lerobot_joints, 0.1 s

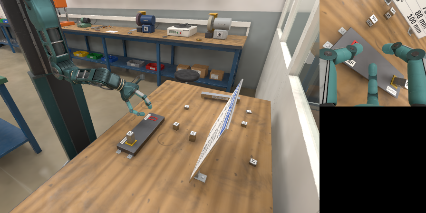R joints -16 -4 104 44 -69 50, 483 197 96, 74 26 -63, 46 -87 19, 43, tips 0 -30 152, 25 15 151, -26 15 152. Torso joints 811. Base. Camera 999 -226 540, -60 59 -55, 71 71 -1
{"j1.pos": -16.1, "j2.pos": -3.8, "j3.pos": 103.7, "j4.pos": 44.1, "j5.pos": -69.1, "j6.pos": 50.0, "grip.pos": 29, "thumb_x.pos": 0.0, "thumb_y.pos": -30.1, "thumb_z.pos": 152.0, "index_x.pos": 25.3, "index_y.pos": 14.6, "index_z.pos": 151.4, "middle_x.pos": -25.8, "middle_y.pos": 14.9, "middle_z.pos": 151.5, "t1.pos": 811.4, "forward.pos": 0.0, "left.pos": 0.0, "turn_left.pos": 0.0}

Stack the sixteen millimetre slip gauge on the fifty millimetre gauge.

{"j1.pos": -27.0, "j2.pos": 0.2, "j3.pos": 98.8, "j4.pos": 37.9, "j5.pos": -64.1, "j6.pos": 54.7, "grip.pos": 24, "thumb_x.pos": 0.0, "thumb_y.pos": -24.2, "thumb_z.pos": 150.6, "index_x.pos": 19.6, "index_y.pos": 11.3, "index_z.pos": 150.1, "middle_x.pos": -20.1, "middle_y.pos": 11.6, "middle_z.pos": 150.2, "t1.pos": 811.4, "forward.pos": 0.0, "left.pos": 0.0, "turn_left.pos": 0.0}
